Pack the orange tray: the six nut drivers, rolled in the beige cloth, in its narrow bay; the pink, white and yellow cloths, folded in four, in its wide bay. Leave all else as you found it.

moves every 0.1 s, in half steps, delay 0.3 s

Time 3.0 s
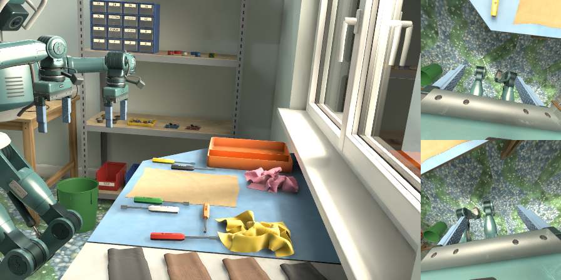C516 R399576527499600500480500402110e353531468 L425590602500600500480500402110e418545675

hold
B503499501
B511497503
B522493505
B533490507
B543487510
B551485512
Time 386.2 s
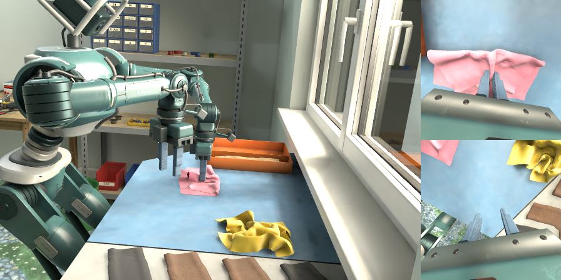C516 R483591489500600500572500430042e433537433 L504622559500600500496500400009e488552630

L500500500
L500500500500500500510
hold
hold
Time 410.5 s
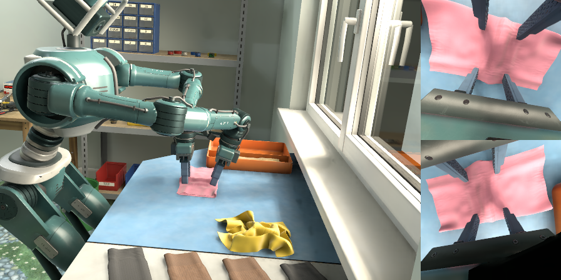C516 R512623559470595502506500600053e481558501 L490623561505600499495500400054e487554634

R501504502503500500500
hold
R500504500500500500495 L500504500500500500494
R500504500500500500500
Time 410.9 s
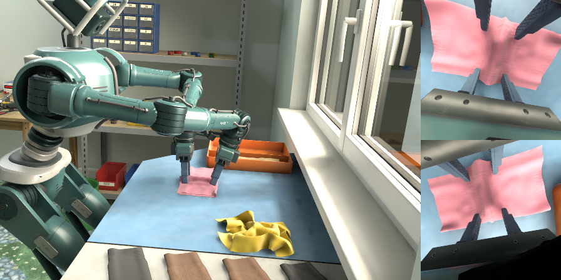C516 R512623559470595501506500600047e481558501 L490623560506600500495500400047e487554634

hold
hold
R498504501500500500493 L500502500500500500494
hold
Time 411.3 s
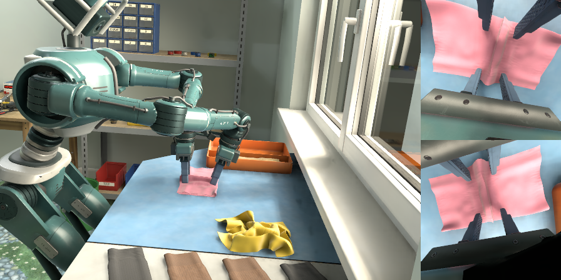C516 R512623559470595502506500600042e481558501 L490623560506600500495500400041e487554634

hold
hold
R500504500503500500494 L500504500500500500494
hold
hold
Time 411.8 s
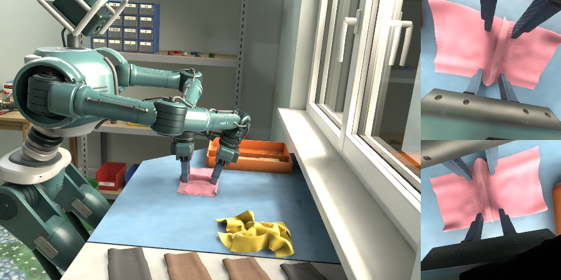C516 R512623559470595502506500600035e481558501 L490623560506600500495500400035e487553634

hold
R500504500500500500495 L500502500500500500495
hold
hold
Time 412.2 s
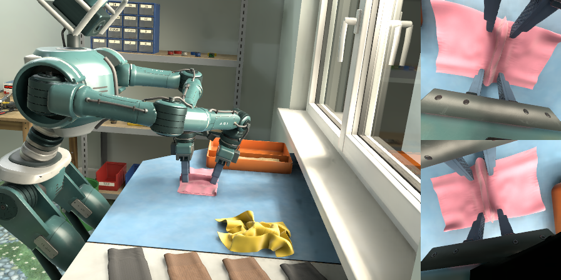C516 R512623559470595503506499600029e481558501 L490623560506600500495500400029e487554634

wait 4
R501504502500500500495 L500504500500500500494
hold
hold
hold
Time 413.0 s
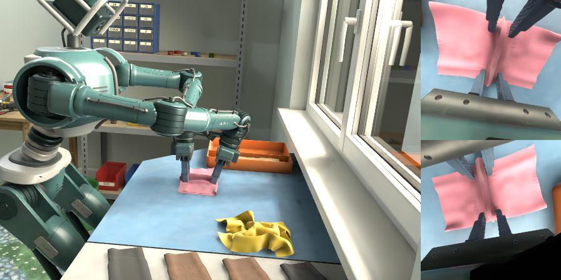C516 R512623559470595502506500600024e481558501 L490623560506600500495500400025e487553634

R498504501500500500495 L500502500501500502495
Re500494500
hold
hold
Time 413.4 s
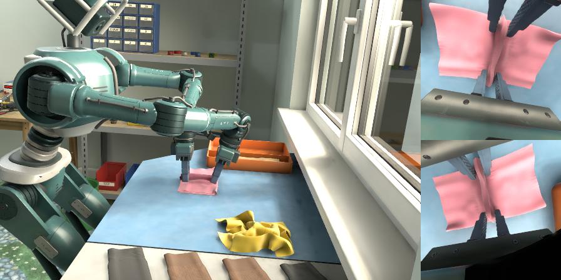C516 R512623559470595502506500600019e481558501 L490623560506600500495500400019e487554634

hold
R500504500501500502495 L500502500500502500495
hold
hold
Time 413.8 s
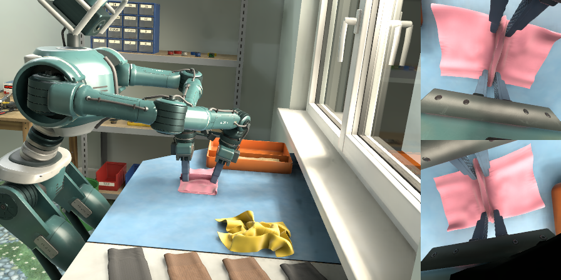C516 R512623559470595502506500600015e481557501 L490623560505600500495500400014e487553633

hold
R500502500500500500497 L500502500500500500495
hold
hold
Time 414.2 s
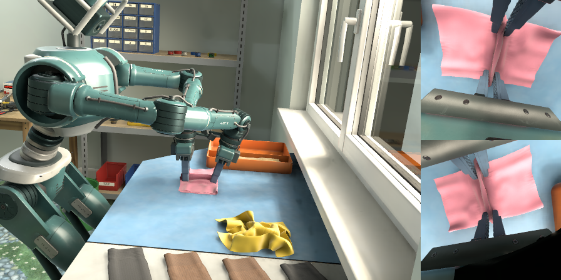C516 R512623559470595502506499600010e481557501 L490623560505600500494500400012e487553633

hold
L500502500498500501495
hold
hold
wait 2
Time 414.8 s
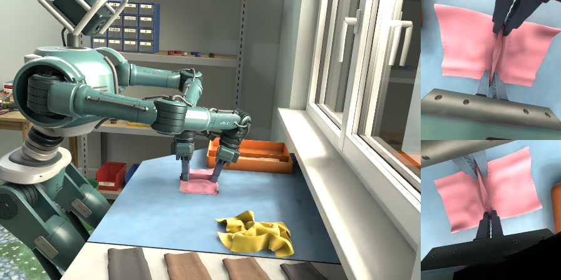C516 R512623559470595503506499600005e481557501 L490623560505600500494500400004e487553634

L500504500500500500490
hold
hold
hold
hold
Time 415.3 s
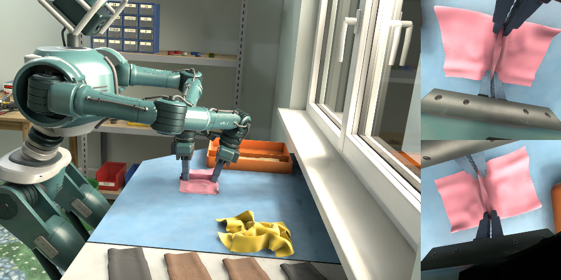C516 R512623559470595503506499600005e481557501 L490623560505600500494500400004e487553634

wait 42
R500494500 L500494500
R500484500 L500486500
R500476500500500500495 L500478500
R500474500 L500474500
R500470500 L500470500
R500466500 L500466500
R500462500 L500462500
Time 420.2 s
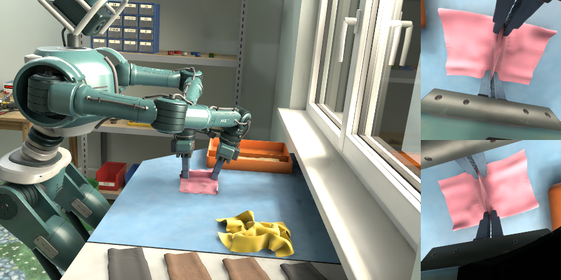C516 R512620559470595502506499600004e481556501 L490621560505600499494500400004e487552634

R500460500e503490500 L498460501e500472503
R498458501e502472499 L500458500
R498456501 L500456500
R500454500 L498454501
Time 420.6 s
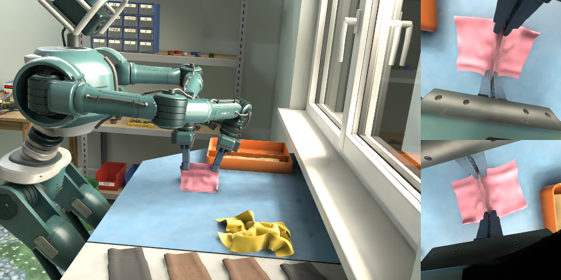C516 R512613559470595503506499600003e481552500 L490613560505600499494500400004e487549635

R499452498500498500500 L500452500
R500448500 L500450500
R500450500 L499452498
R500472500 L500470500
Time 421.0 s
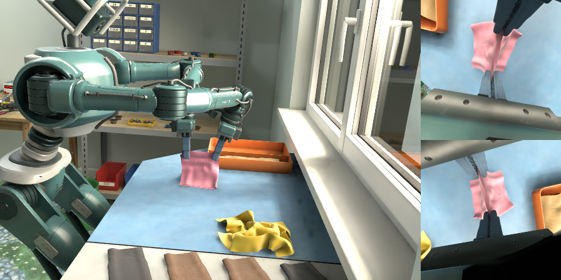C516 R512603559470595502506499600003e481547499 L490603561505600499494500400004e487543635

R500492500 L500490500
hold
hold
hold
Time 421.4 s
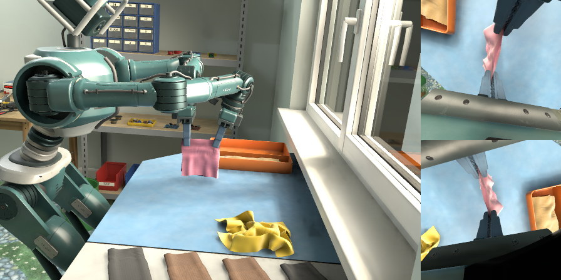C516 R512594559470595502506499600003e481542499 L490594560505600499494500400004e487538635

hold
hold
hold
hold
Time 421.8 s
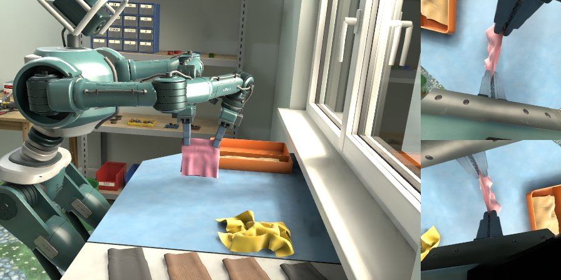C516 R512594559470595502506499600003e481542499 L490594561505600500494500400004e487538635

hold
hold
hold
hold
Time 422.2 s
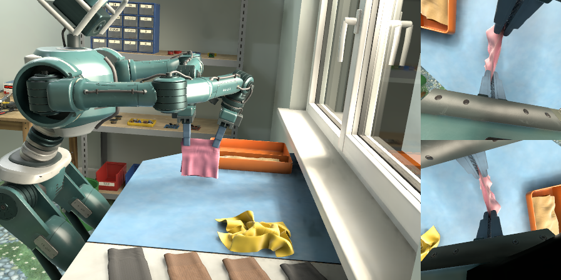C516 R512594559470595502506499600003e481542499 L490594561505600500494500400004e487538635

hold
hold
hold
hold
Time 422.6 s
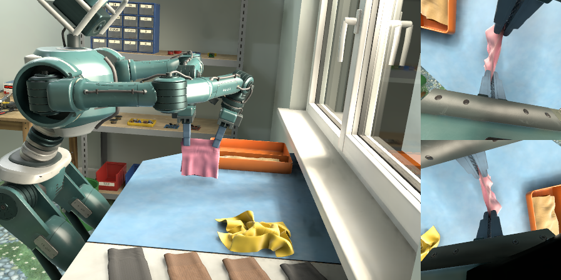C516 R512594559470595502506499600003e481542499 L490594561505600500494500400004e487538635

hold
hold
hold
hold
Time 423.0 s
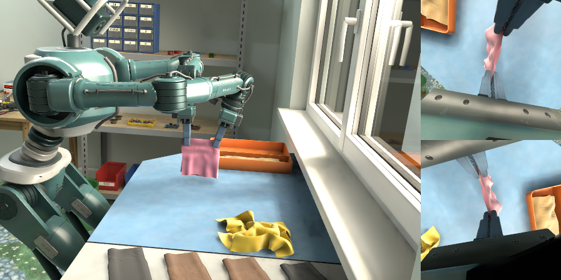C516 R512594559470595502506499600003e481542499 L490594561505600500494500400004e487538635

hold
hold
hold
hold
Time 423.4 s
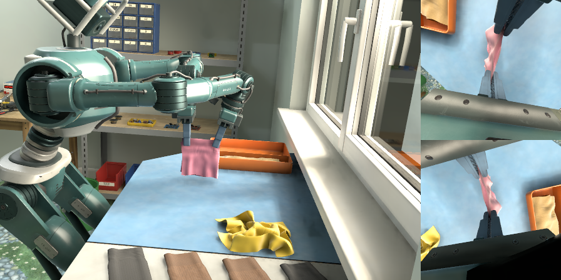C516 R512594559470595502506499600003e481542499 L490594561505600500494500400004e487538635

hold
hold
hold
hold
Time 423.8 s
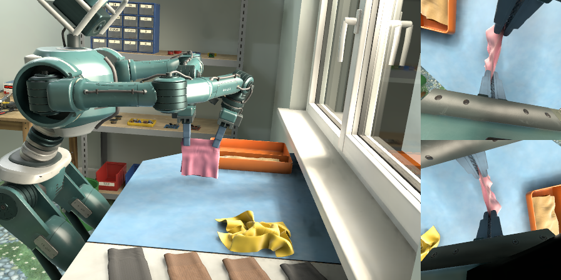C516 R512594559470595502506499600003e481542499 L490594561505600500494500400004e487538635

hold
hold
R502492499500508500500 L504494505500508500500
R506486498502516499500 L507486510502516499500
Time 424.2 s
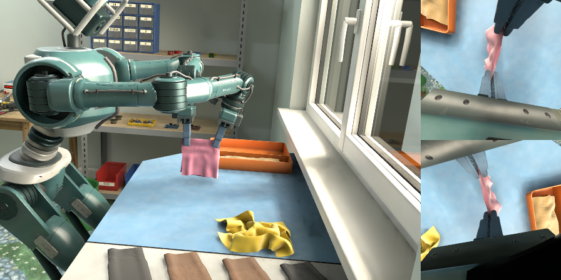C516 R512594559470595502506499600003e481542499 L490594561505600500494500400004e487538635

R508484497503520500500 L510484513502518499500
R510486497503520500500 L511486512503520500500
R512486499503520500500 L514486512503520500500
R510486500503520500500e497488490 L514486515502520499500
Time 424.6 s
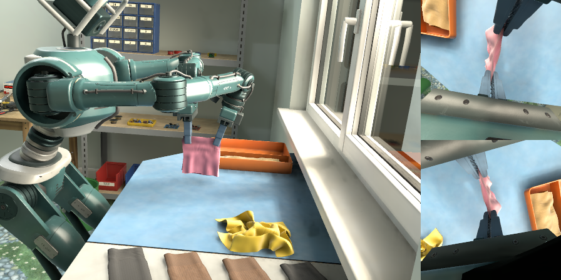C516 R513592559471595505513499599003e481542498 L491592562505600500486500401004e486538636

R510488497502522499500 L515488516503522498500
R512488499502524499500 L517488515503524498500
R516490501504524499500 L522490516504524499500
R517492502504524499500 L526492521504524499500
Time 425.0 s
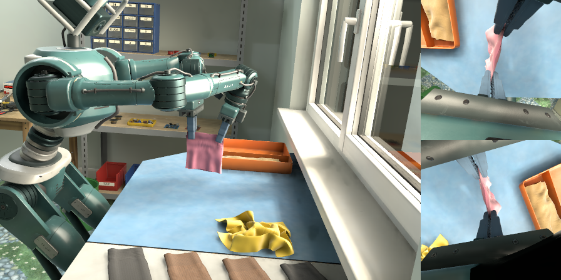C516 R515589558471595511527497596003e481540496 L494589564505600500473502404004e486537639

R521494504506526498500 L530494523506526498500
R522492506505528496500 L533492523505528496500e494490512
R524492505505528496500 L535492523505528496500
R525492506505528496500 L537492525505528496500
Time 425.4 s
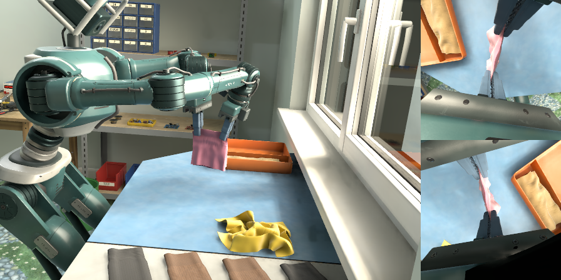C516 R519587559476595519546494589003e480540494 L499587569507600502454505411004e485536641

R526494508505530496500 L539494525506528495500
R526494511505530496500 L539494525506530495500
R526494511506528495500e499492496 L542494526504530495500
R527494509505528494500 L544494524504528495500
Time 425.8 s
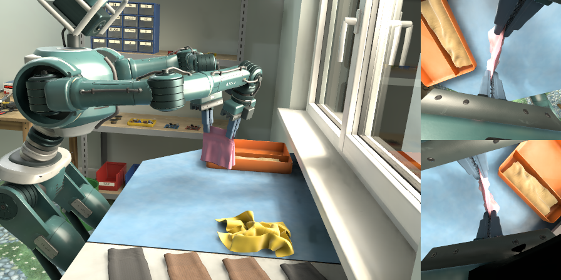C516 R524585560483595527564490576003e480539492 L507585574510599504436510423004e484535644

R527496509504530495500 L544496524505528494500
R526498511504528495500 L545498523505528494500
R528498514504528495500 L547498522504528495500
R531498514505528494500 L548500524502528493500
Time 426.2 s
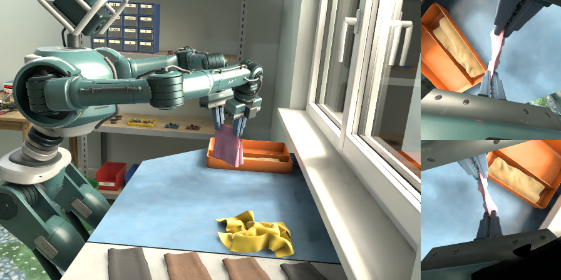C516 R530584562494594533578484560003e480538491 L517584580515599505422515440004e483535647

R534500515504526492500 L551500524504528492500
R534500515502526493500 L553500523504528492500
R535500516502528493500 L554500522502528493500
R535500516502528493500 L555500523502526493500e498500504
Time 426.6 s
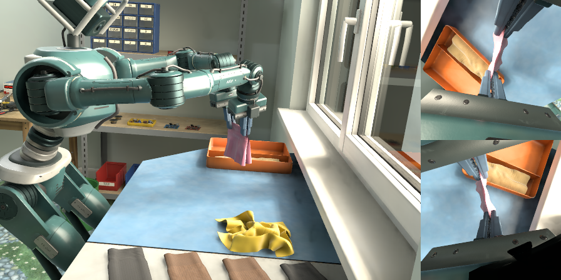C516 R536584564504593536588480544003e480538492 L526584584520598504412519456004e482536649

R536502518502526493500 L555500523502526493500e500498500
R538500517501526492500 L557500522501526492500
R539500518501526492500e500490533 L559502521501528492500
R540500520501528492500 L559500521501528492500
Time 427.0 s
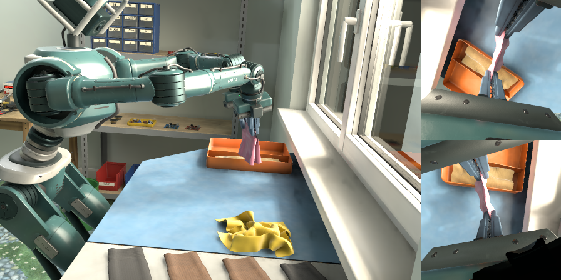C516 R544584568517592535594474522003e480538496 L540584590526597501406525477004e482537650

R539500521501528492500 L559500521500526490500
R537502519501524492500 L556502520500524490500
R524502512501514494500 L535502513501516494500
R508500504
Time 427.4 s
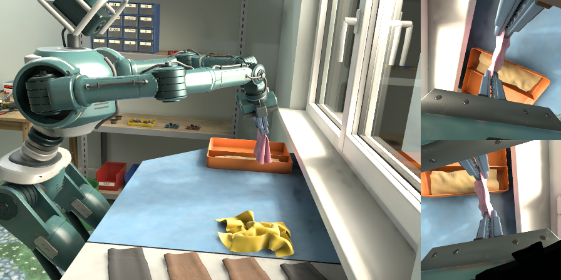C516 R553584572530590531595468503003e481536504 L553584594531595495405531497004e482538649

hold
hold
L500500500
hold
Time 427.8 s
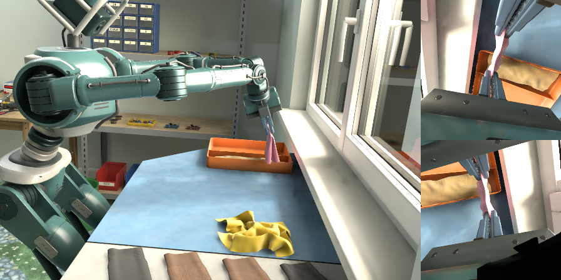C516 R557584575535589528593465494003e480537510 L559585596534594492406534506004e483540648

hold
B500503500
B500509500
B500515500
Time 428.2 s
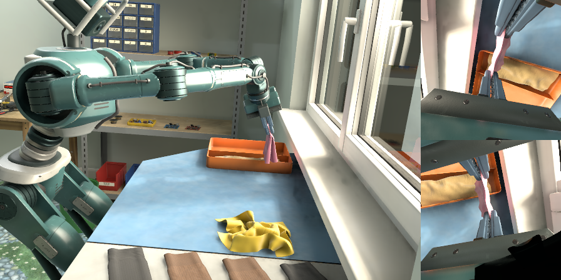C516 R557584575535589528593465494003e480537510 L559585596534594492406534506004e483540648

B500520500
B500525500
B500528500
B500531499
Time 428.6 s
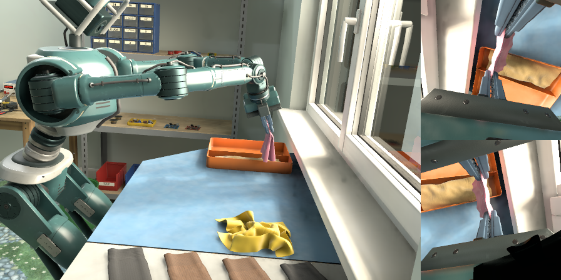C516 R557584579535589528593465494003e481537513 L559585601534594492406534506004e483540651

B500534499
B500535500
B500535500
B500534500
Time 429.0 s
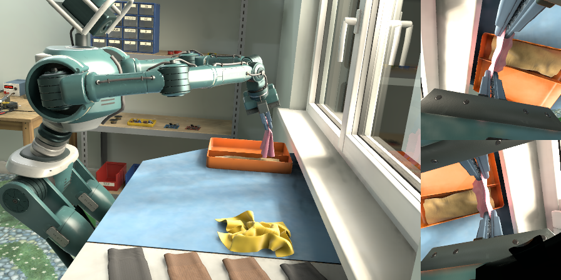C516 R558584592535589528593465494003e481537525 L560585614534594492406534506004e484540663

B500532500
B500530500
B500527499
B500522499
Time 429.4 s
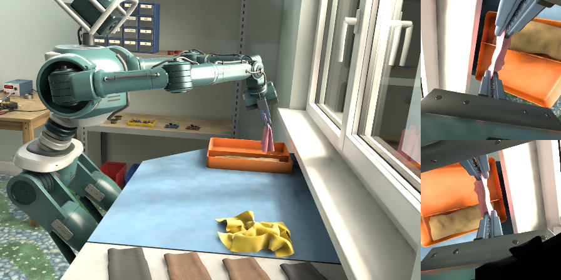C516 R559584607535589528593465494003e482537541 L561585629534594492406534506004e485540679

B500517500
B500512500
B500506500
hold
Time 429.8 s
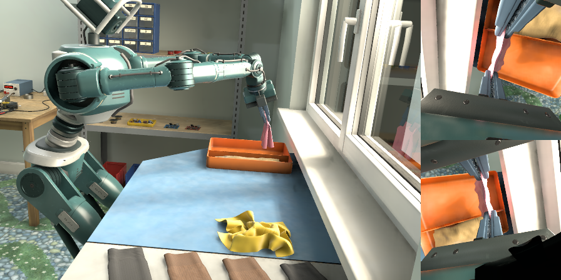C516 R560584618535589528593465494003e483537553 L562585640534594492406534506004e486540691

hold
hold
hold
hold
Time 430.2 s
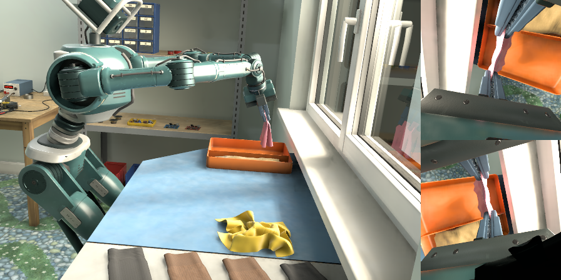C516 R560584620535589528593465494003e483537556 L562585642534594492406534506004e486540694

hold
R516508501500500493500 L516508501500500493500
R533516500499500486500 L531516501499500483500
R537522499498500484500 L536522501498500481500
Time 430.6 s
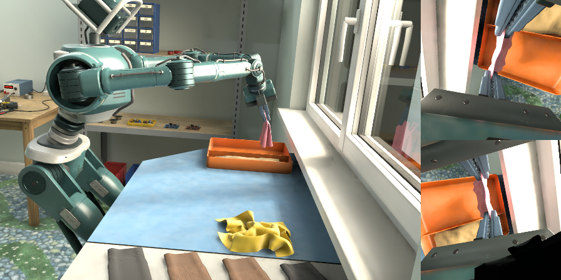C516 R560584620535589528593465494003e483537556 L562585642534594492406534506004e486540694

R534522499498502481500 L534522499499500483500
R531522501499502483500 L533520500499500483500
R532522499499500486500 L530522500498500484500
R530526500499500486500 L528526501499500486500
